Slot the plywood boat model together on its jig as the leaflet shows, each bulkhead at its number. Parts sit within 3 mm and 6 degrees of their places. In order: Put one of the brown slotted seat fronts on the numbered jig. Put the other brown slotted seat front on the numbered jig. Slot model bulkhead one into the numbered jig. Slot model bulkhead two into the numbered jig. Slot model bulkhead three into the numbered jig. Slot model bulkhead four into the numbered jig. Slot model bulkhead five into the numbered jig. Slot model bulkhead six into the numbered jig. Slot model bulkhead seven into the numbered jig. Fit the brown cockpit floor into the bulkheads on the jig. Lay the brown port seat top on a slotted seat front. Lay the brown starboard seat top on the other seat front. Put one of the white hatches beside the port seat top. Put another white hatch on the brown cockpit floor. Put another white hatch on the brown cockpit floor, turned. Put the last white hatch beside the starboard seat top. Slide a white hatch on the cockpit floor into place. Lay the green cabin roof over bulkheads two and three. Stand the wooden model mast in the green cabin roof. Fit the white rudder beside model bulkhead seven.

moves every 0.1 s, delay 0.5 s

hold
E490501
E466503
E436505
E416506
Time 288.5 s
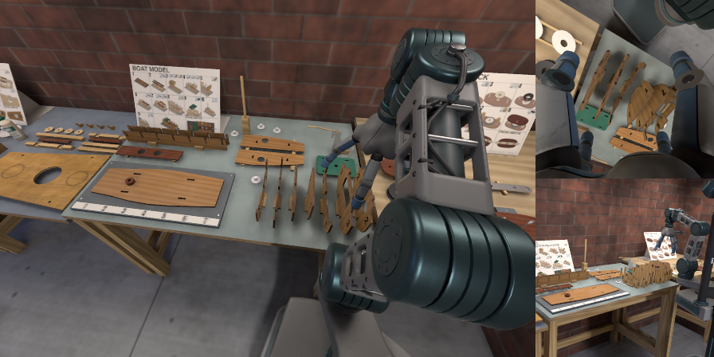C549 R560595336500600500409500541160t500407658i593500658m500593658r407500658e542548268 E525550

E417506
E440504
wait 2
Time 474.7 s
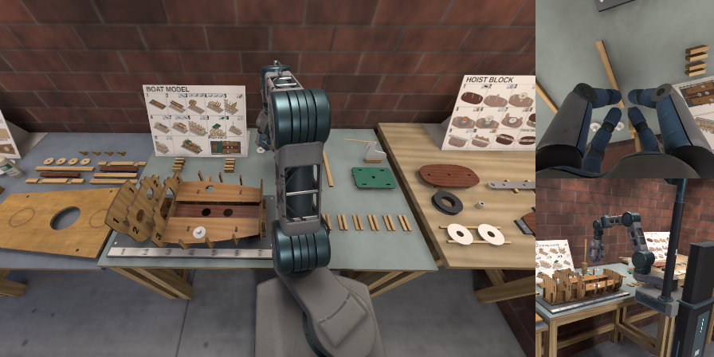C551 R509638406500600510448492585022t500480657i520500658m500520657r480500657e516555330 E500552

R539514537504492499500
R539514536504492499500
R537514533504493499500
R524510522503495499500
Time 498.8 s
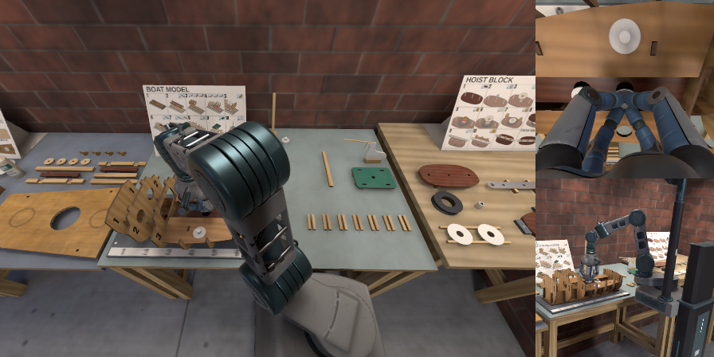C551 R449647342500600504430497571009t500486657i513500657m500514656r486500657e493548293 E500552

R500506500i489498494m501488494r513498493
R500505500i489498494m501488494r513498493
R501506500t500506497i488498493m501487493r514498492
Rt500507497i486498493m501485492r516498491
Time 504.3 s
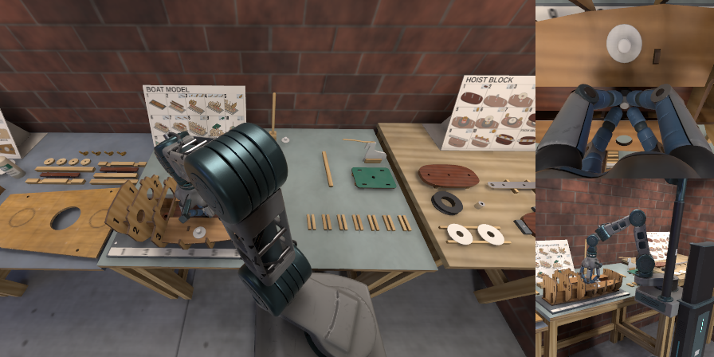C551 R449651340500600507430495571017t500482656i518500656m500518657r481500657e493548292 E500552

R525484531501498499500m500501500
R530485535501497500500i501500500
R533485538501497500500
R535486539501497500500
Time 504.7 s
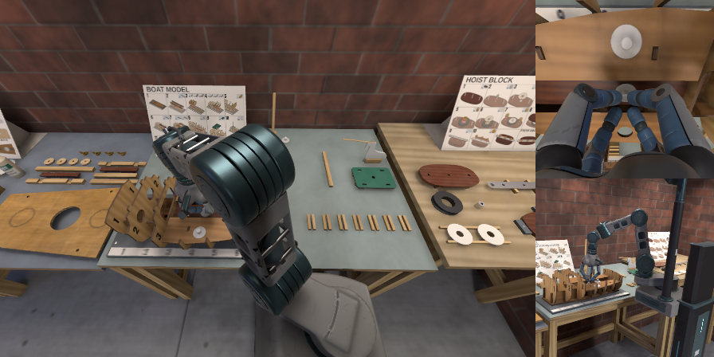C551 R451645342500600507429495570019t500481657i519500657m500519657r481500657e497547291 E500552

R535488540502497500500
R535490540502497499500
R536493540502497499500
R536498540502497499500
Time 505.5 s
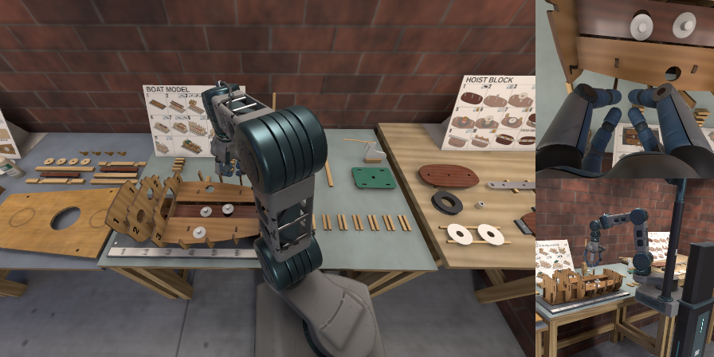C551 R477633372500600510424494564021t500480657i520500657m500520657r480500657e507548305 E500552

R535509539502497499500
R537510539502497499500
R538511538502496500500
R539511537503496500500
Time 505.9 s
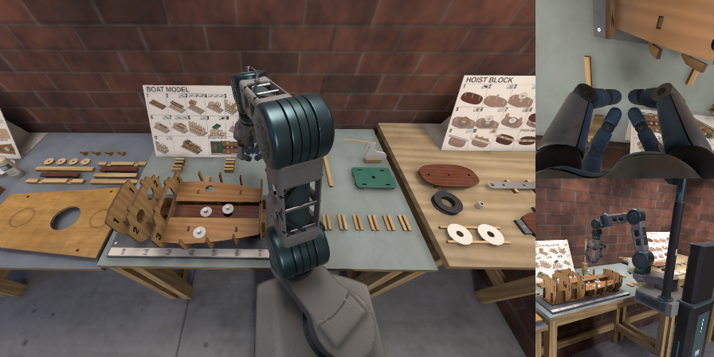C551 R492634389500599512421493560021t500480657i520500657m500520657r480500657e512550317 E500552

R539510536503496499500
R538510536503496499500
R534512538504495499500
R527515542505494499500
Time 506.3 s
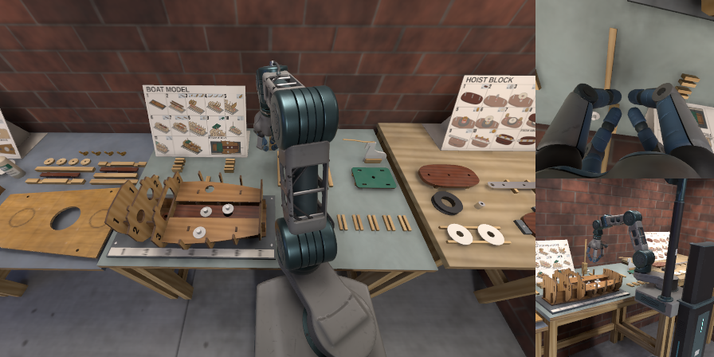C551 R507638406500599513417493556021t500480657i520500657m500520657r480500657e519554330 E500552

R515516545505493499500
R496518545506493498500
R483517539506493498500
R482510523
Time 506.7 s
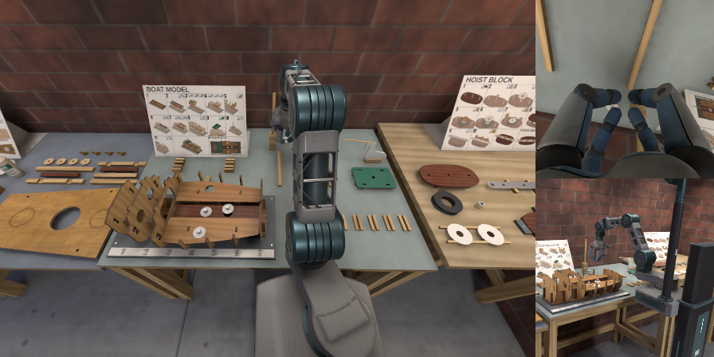C551 R523642422500599517414492550021t500480657i520500657m500520657r480500657e527561342 E500552

R491504509502498499500
R497500502
hold
hold
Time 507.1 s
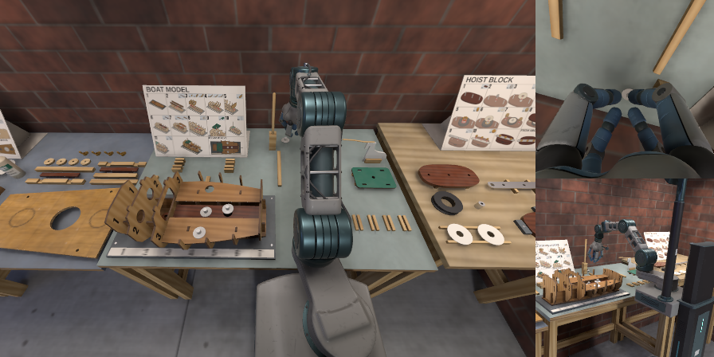C551 R526649440500597523409491541021t500480657i520500657m500520657r480500657e529574355 E500552

hold
R500502500
R500518504
R500534508
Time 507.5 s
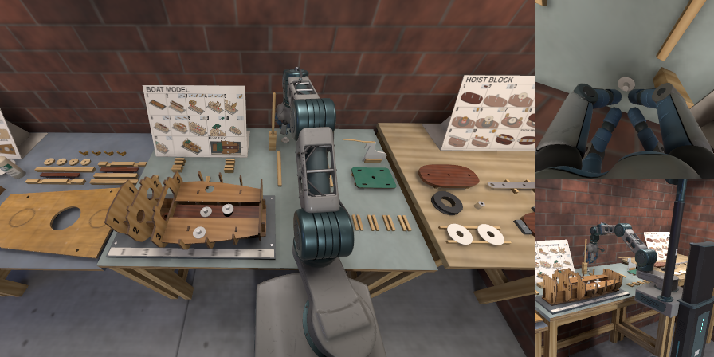C551 R523651444501597525408491538021t500480657i520500657m500520657r480500657e528576357 E500552

R500539511
R500533510501500501500
R500520505
R500509502501500500500
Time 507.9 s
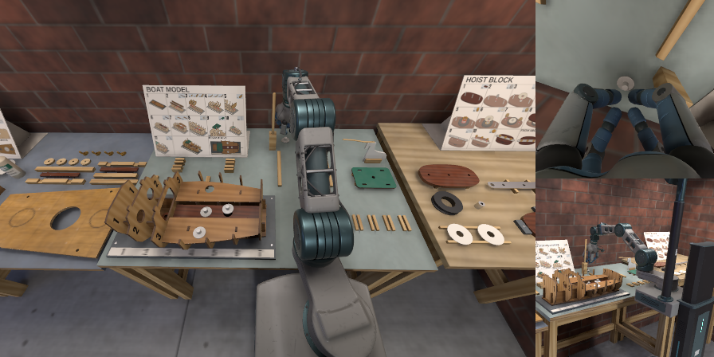C551 R523652444501597525408491538021t500480657i520500657m500520657r480500657e527577358 E500552

hold
hold
hold
hold
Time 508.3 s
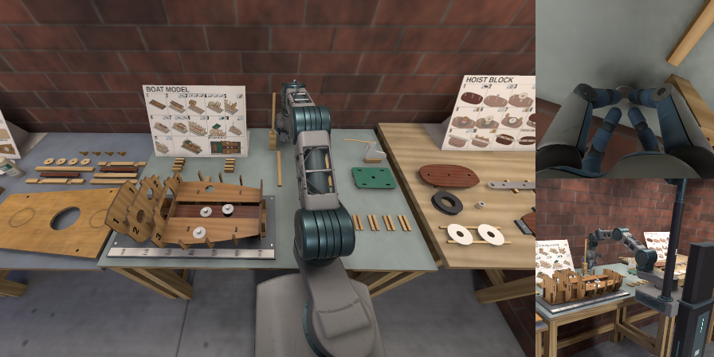C551 R523667448500597525408490538021t500480657i520500657m500520657r480500657e528585362 E500552

Ri501500501
hold
hold
hold
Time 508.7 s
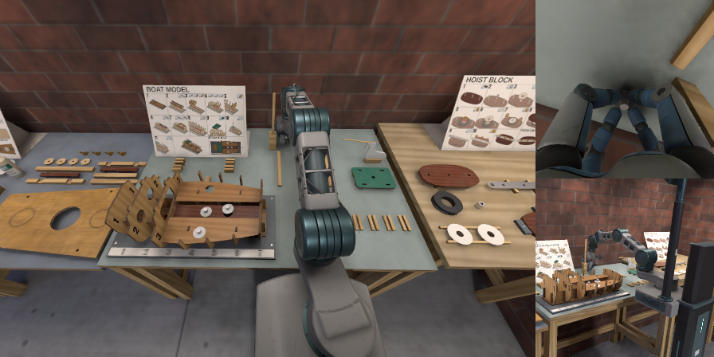C551 R523668448500597526408490538021t500480657i520500657m500520657r480500657e528586362 E500552

hold
Rt500504500i496500500m500497500r503500500
Rt500505500i494500500m500495500r505500500
Rt500505500
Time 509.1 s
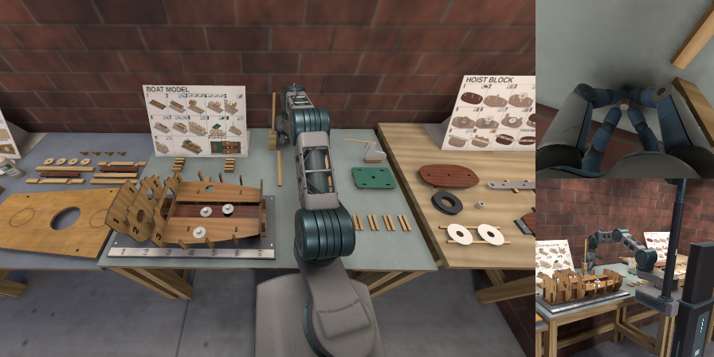C551 R523668448500597526408490538021t500480657i521500658m500520657r480500657e528586362 E500552

Rt500505500i497500500m500495500r502500500
Rt500502499i496500498m500497499r503500499
Rt500505497i489500494m500491495r510500495
Rt500508494i482500490m500484491r517500491
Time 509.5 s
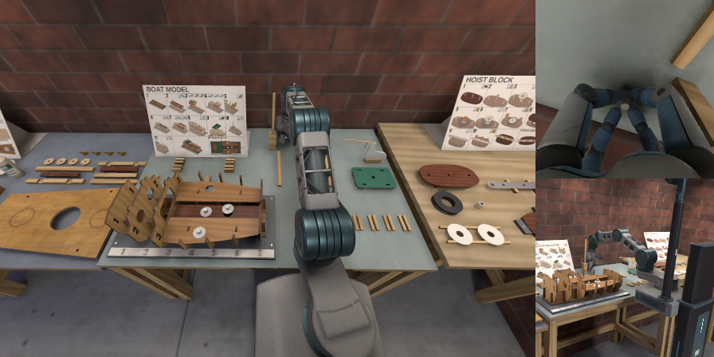C551 R523668448500597526408490538019t500482658i519500658m500519657r481500657e528586362 E500552

Rt500510494i480500489m500483490r519500490
Rt500508496i487500493m500486492r515500492
R501492498t500506497i490500495
R501481495
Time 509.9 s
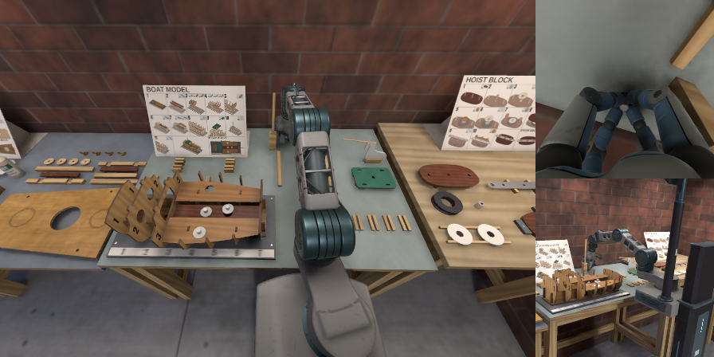C551 R523668448500597526408490538011t500486657i518500658m500516658r482500658e528586362 E500552

R505475490499503501500t500507496i490500494m500486492
R511475485498507502500e503480488
R515474477496511504500t500508496i488500493m500484491r517500491e504476483
R512472469495513504500e505471479
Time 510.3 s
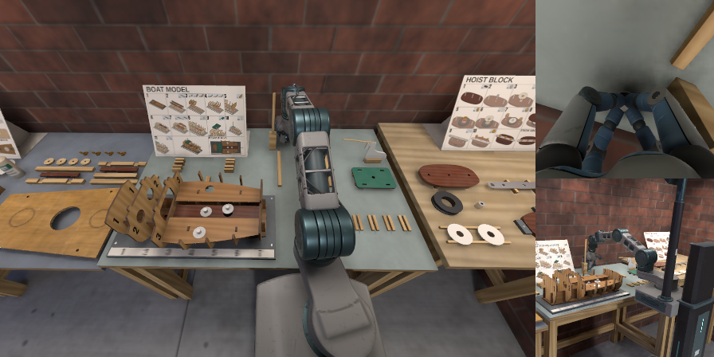C551 R523668448500597526408490538008t500488656i512500655m500515657r484500657e528585362 E500552

R503472461494514504500m499484491e500469474
R492474456494514503500m499484491
R479477455494513502500
R470481456494512502500
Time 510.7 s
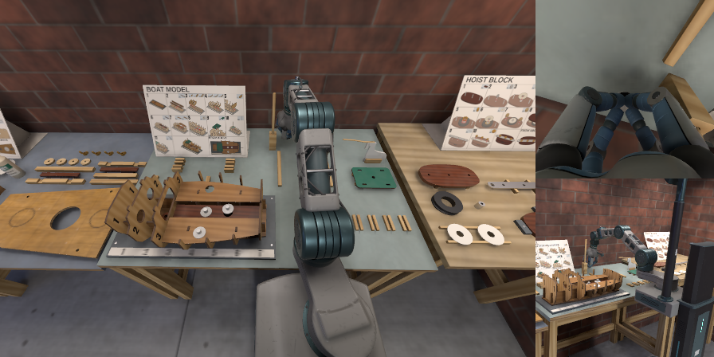C551 R526658443500597524411489544008t500488656i512500655m500515657r484500657e529576356 E500552

R466484459494512502500
R462485461494512501500
R458487464495512501500
R456488466496513501500
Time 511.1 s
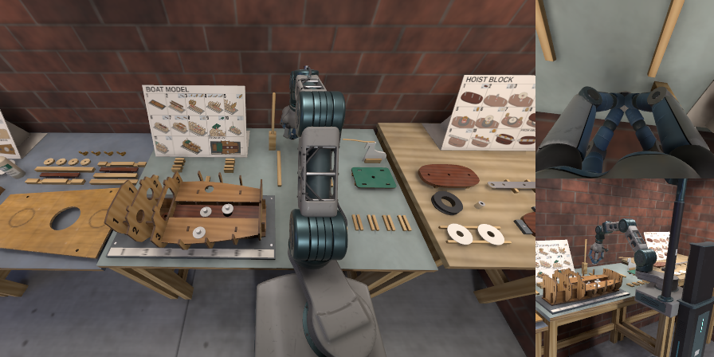C551 R526646427499598518422488561008t500488656i512500655m500515657r484500657e526562344 E500552

R455489468496513501500m499484491r517500490
R454489469497513501500m499484491
R454490469497513500500i487500493m499484491
R455490468497512500500m498484491
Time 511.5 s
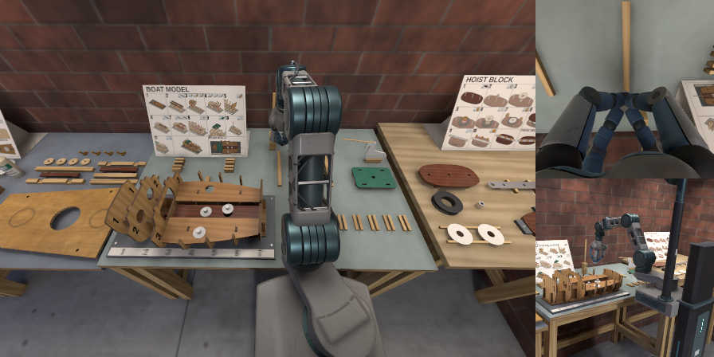C551 R511640410499599511434491575008t500488656i512500655m500515657r484500657e518556332 E500552

R456491467498512501500m498484491
R457492465498512501500m498484491
R458494464498511500500m498484491
R458496464498511500500m498484491
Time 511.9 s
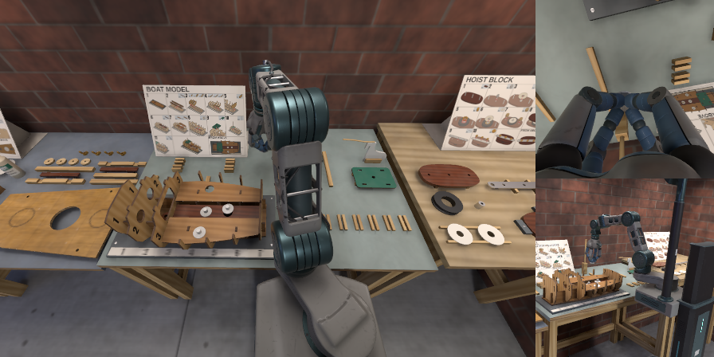C551 R493635396500600507450493586008t500488656i512500655m500515657r484500657e509553322 E500552

R458499465498511500500m498484491
R459501467498511500500t499507497m498484491
R463507471498510500500m498484491
R469512477499508500500m498484491
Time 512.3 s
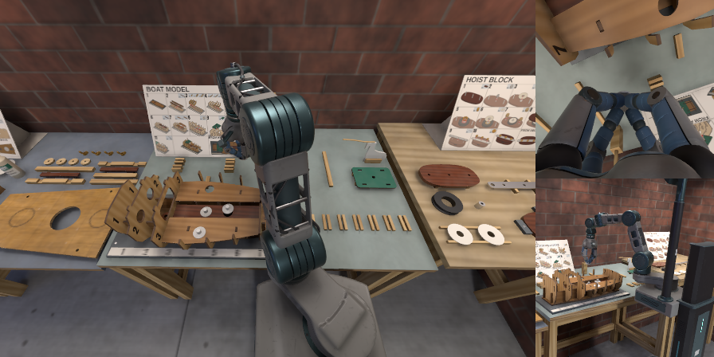C551 R474631382500600505466496594008t500488656i512500655m500515657r484500657e502551313 E500552

R481512486499505500500m498484491
R493507495t499507496m498484491
R500503500t499507496m497484491
R501501500t499507496m497484491
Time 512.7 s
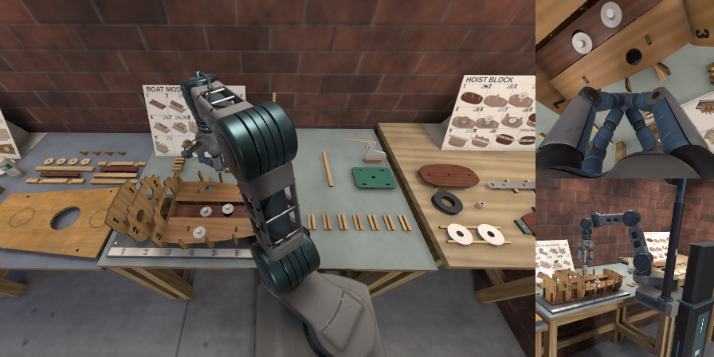C551 R457631367501600502481498598008t500488656i512500655m500515657r484500657e495551307 E500552

Rt499507496m497484491
Rm497484491
Rm497484491
R499503499t499507497m497484491r518500490
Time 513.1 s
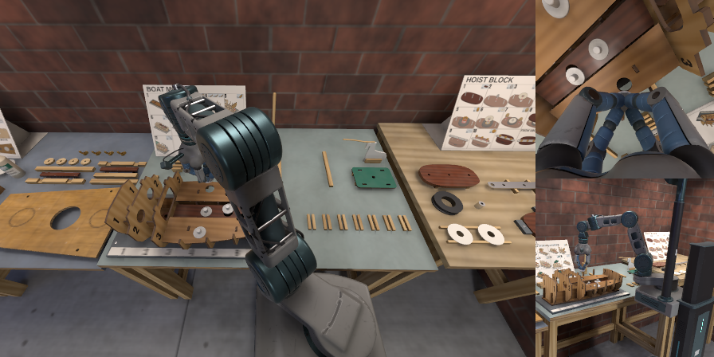C551 R450635362502600501488499599008t500488656i512500655m500515657r484500657e492552306 E500552

R497512495t499507497m497484491
R496519493500500499500t499507497i487500492m497484491
R498521496t499507496m497484491
R499518499t499507496m497484491
R500512501t499507496m497484491e495502501
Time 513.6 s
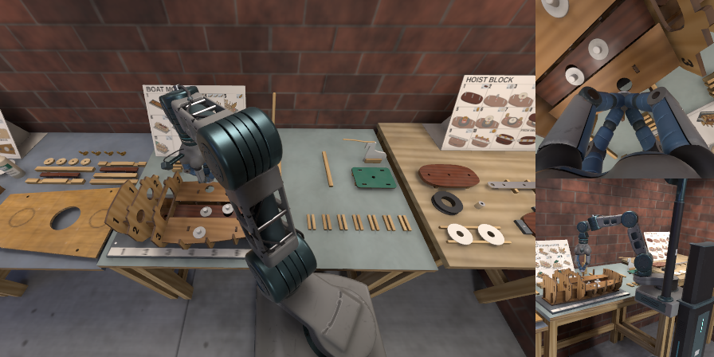C551 R450636362501600501488499599008t500488656i512500655m500515657r484500657e492552306 E500552

R501508500t499507497m497484491e496502499
R500506500t499507497m497484491
R501506500t499507497m497484491
R500505500t499507496m497484491
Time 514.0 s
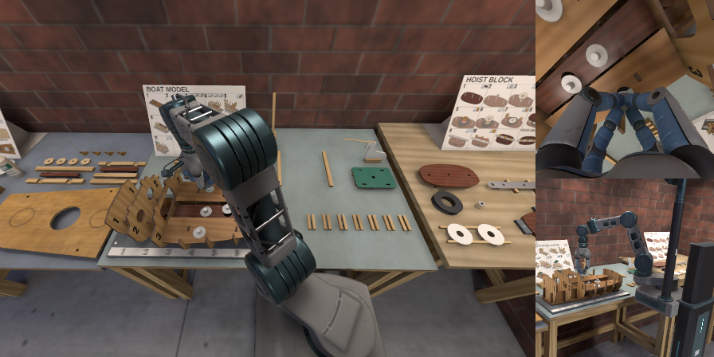C551 R449643360502600501488500599008t500488656i511500655m500515657r484500657e490553307 E500552

R500504500t499507496m497484491
Rt499507496m497484491
Rt499507496m497484491
Rt499507496m497485491
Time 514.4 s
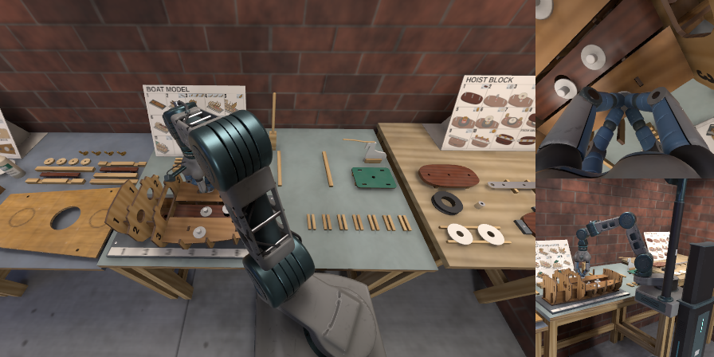C551 R449647360502600501488500599008t500488656i511500655m500515657r484500657e488554307 E500552

Rt499507497m497485492
R500500500t499507497m497485492
Rt499507497m496485492
Rt499507496m496485491
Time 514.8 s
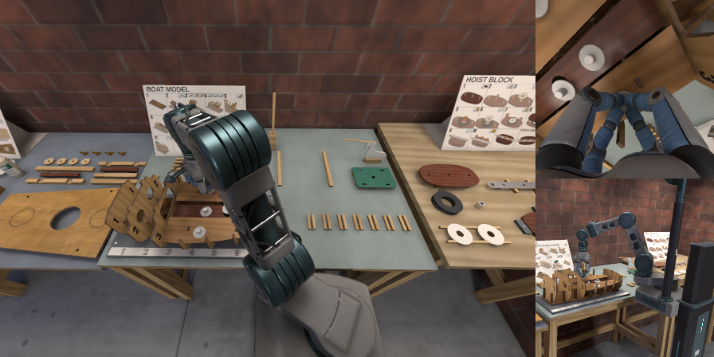C551 R449648361502600501488499599008t500487656i512500655m500514656r485500656e488554307 E500552

Rt499507496m496485491
R500500500t499507496m496485491
Rt499507497m496485492
Rt499507497m496485492
Rt499507497m496485492
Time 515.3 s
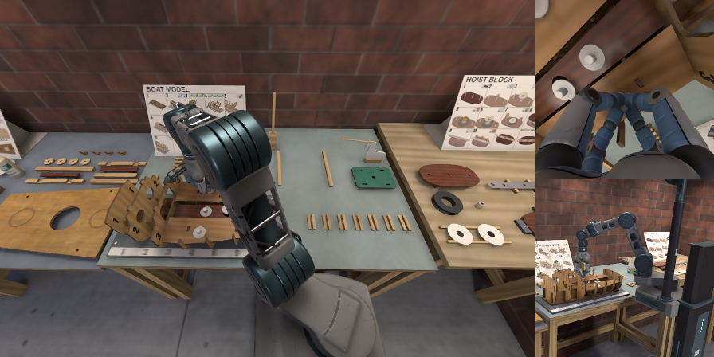C551 R449648360502600501488499599008t500487656i512500655m500515656r485500656e488554307 E500552

Rt499507497m496485492
Rt499504498i493500496m498491496r510500495
Rt500501500i499500500m500499500r501500500
Rt500498500i502500500m500502500r498500500
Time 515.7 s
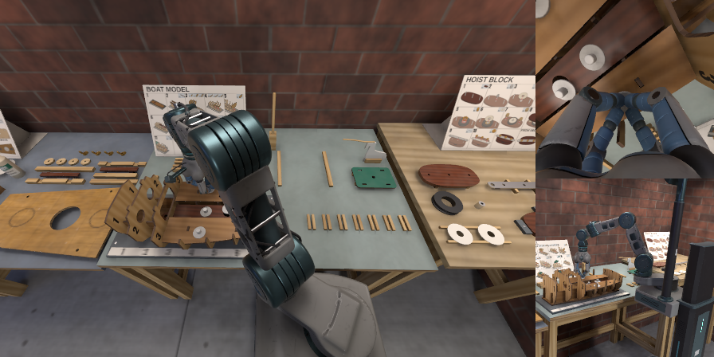C551 R449648360502600501488499599008t500488656i512500655m500515656r485500656e488554307 E500552

Rt500497500i503500500m500503500r497500500
hold
Rt500498500
Rt500497500i502500500
Ri503500501m500501500
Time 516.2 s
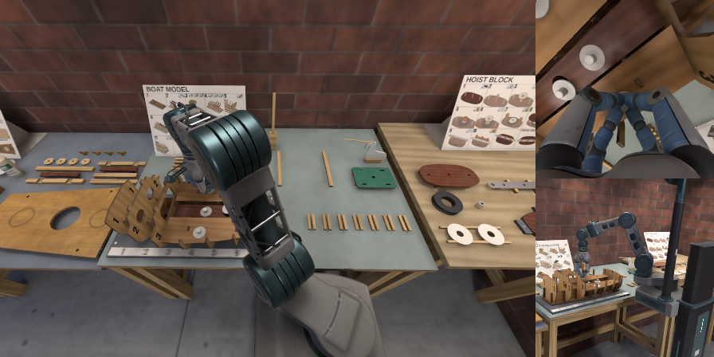C551 R449647360502600501488499599011t500487657i513500656m500516657r483500657e488554307 E500552

Rt500497501i504500502
Rm500501501r499500501
Rt500498501i503500501m500501501
hold
hold
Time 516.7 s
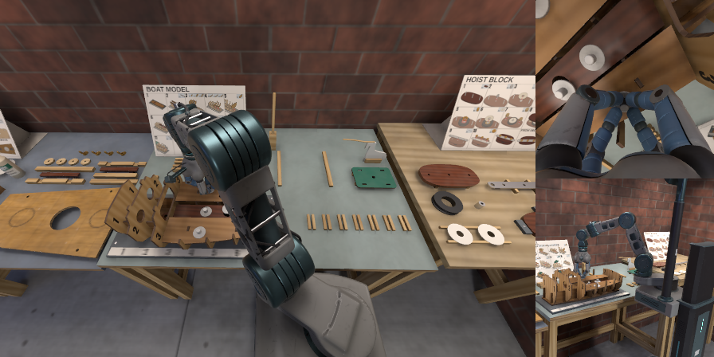C551 R449648360502600501488499599017t500482656i517500656m500518657r481500657e488554307 E500552

R501489500
R502479499500499500500
R507479493501494500500
R513486487501488500500
R516491483501484500500
R518494482501482500500
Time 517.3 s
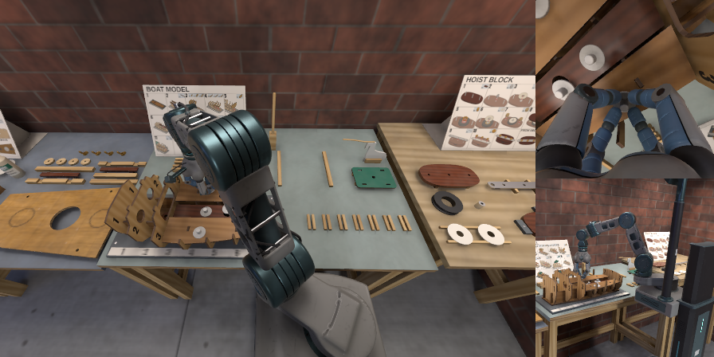C551 R449646360502600501488499599021t500480657i520500657m500520658r480500658e489553307 E500552

R518496481501482499500
R518497481501482499500
R518497481502482499500
R518498481502482499500
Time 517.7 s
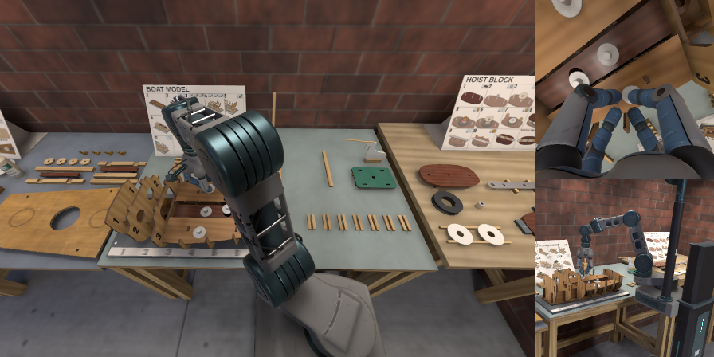C551 R454639356501600503473498596021t500480657i520500657m500520658r480500658e494550300 E500552

R518499481501482499500
R517499483501484499500
R511499489501489499500
R505499495
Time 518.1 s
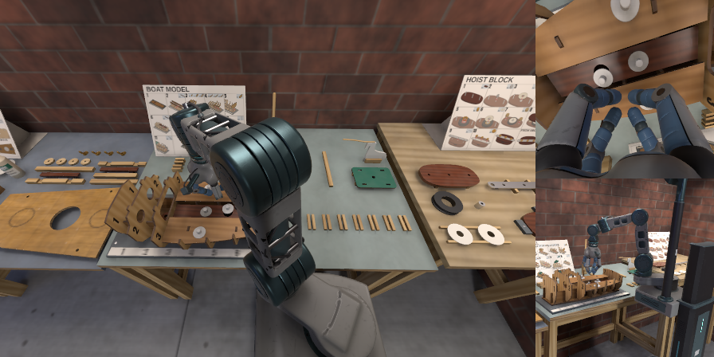C551 R461638348501600506449495586021t500480657i520500657m500520658r480500658e502547291 E500552

hold
hold
hold
R500516499
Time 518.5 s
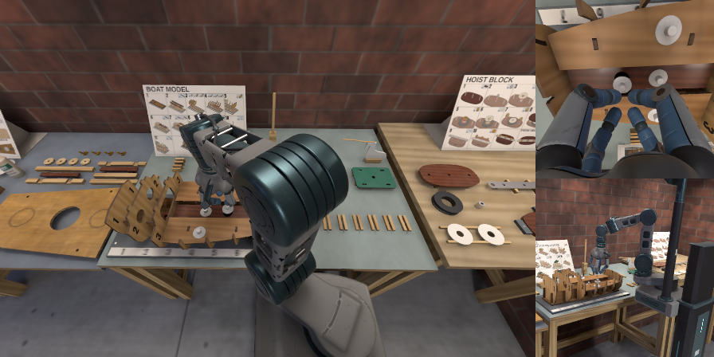C551 R467637342500600509431494572021t500480658i520500657m500520658r480500658e509546283 E500552

R500531499500499500500
R500532500
R500524500
R501514500
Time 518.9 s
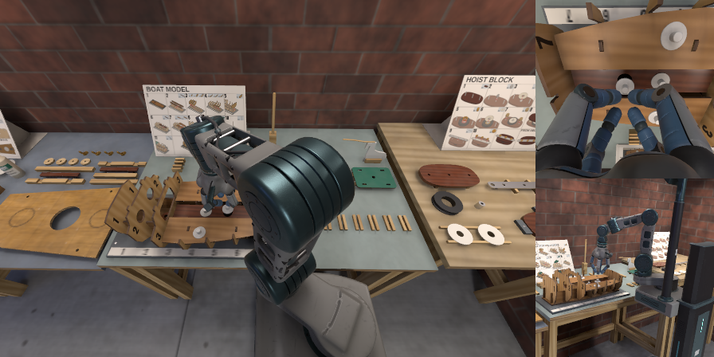C551 R468637341500600508430494571021t500480658i520500657m500520658r480500658e509546283 E500552

R500507500
hold
hold
R500500500
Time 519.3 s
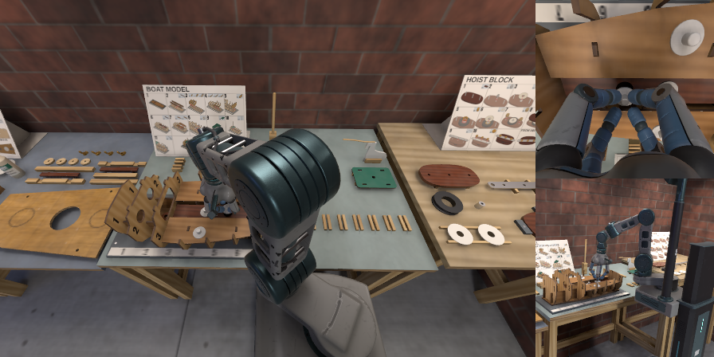C551 R468649341501600508430495571021t500480658i520500657m500520658r480500658e505546288 E500552

hold
hold
Rt500505500i495500500m500495500r506500500
hold
Rt500505500m500495500r506500500
